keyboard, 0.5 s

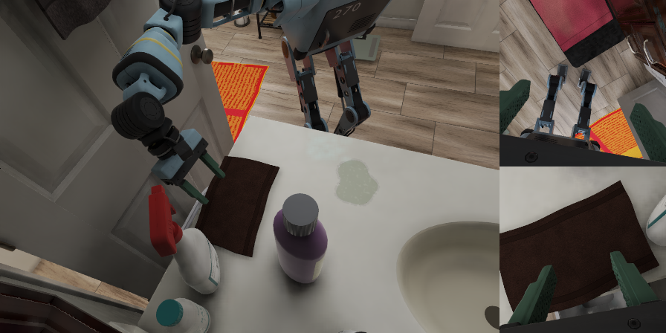R -158 534 311, 45 86 -25, -48 -1 -88, 60. L 396 355 668, 0 100 0, -93 0 -38, 110. Camera 620, -11 83 55, 99 13 0

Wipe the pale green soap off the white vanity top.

R> d25 f36 w7 i1 q9 j5
